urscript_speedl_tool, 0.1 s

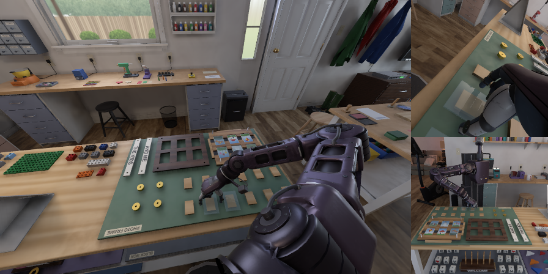R 19 530 234, 2 98 -20, -99 0 -11, 44, tips 13 0 104, 13 78 105, 5 37 62, -8 34 55, -18 33 50. Base. Camera 566, 0 65 76, 100 0 0

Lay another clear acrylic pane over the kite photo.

speedl(in_tool([0.000, 0.000, 0.000, 0.00, 0.00, 0.00]), a=5)
rq_move(115)
set_thumb([0.000, 0.000, 0.000])
set_index([0.000, 0.000, 0.000])
set_middle([0.000, 0.000, 0.000])
set_ring([0.000, 0.000, 0.000])
set_little([0.000, 0.000, 0.000])
set_base([0.000, 0.000, 0.00])
